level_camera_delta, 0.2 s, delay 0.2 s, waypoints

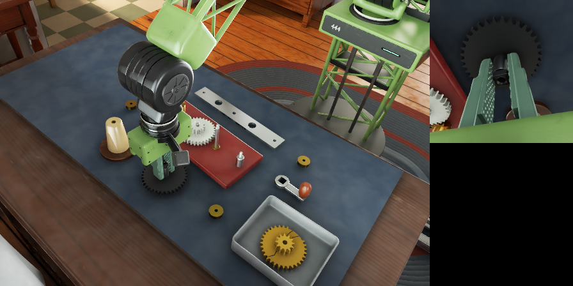R -75 571 448, 0 100 0, -70 0 -71, 17. Camera 606, 4 73 69, 100 -5 0

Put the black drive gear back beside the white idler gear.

R501478501500500500483
